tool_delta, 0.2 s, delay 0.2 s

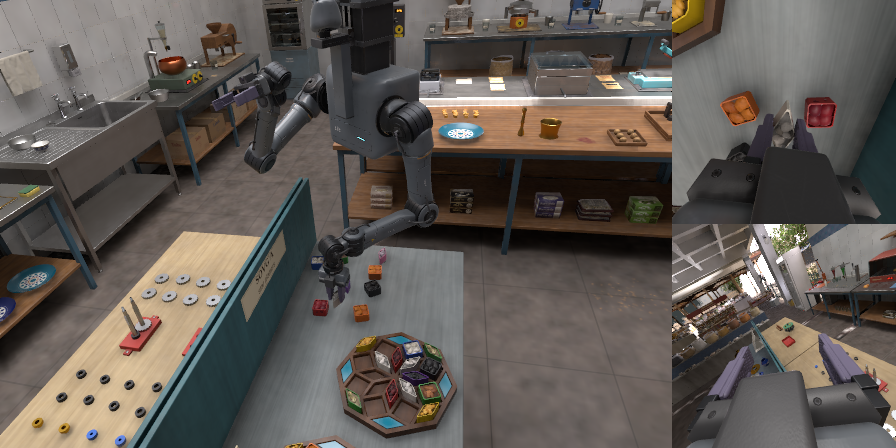R -331 367 1206, -58 8 -81, -77 26 58, 94. L -85 1048 1136, 0 100 1, -92 0 39, 30. Base. Camera 1143, -5 55 83, 100 8 0

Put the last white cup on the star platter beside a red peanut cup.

R500500500 L573436499500501520495 B500500500
